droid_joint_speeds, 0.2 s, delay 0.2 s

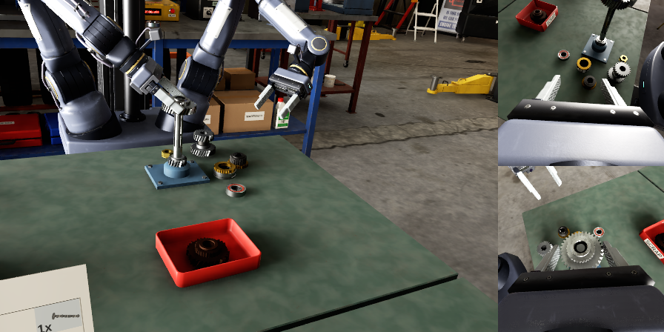R joints -10 14 9 108 30 37 106, 451 3 1002, 27 72 -64, 94 -35 0, 83. L joints -12 16 -47 98 44 78 61, 444 266 966, 26 -72 -64, -94 -33 0, 78. Torso joints 402. Base. Camera 1486 -346 1362, -79 43 -43, 43 90 10

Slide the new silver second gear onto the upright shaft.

[0.30, 0.31, 0.17, 0.25, 0.41, -0.40, -0.69, 0.34, 0.00, 0.00, 0.00, 0.00, 0.00, 0.00, 0.00, 0.29, 0.000, 0.000, 0.000, 0.00]
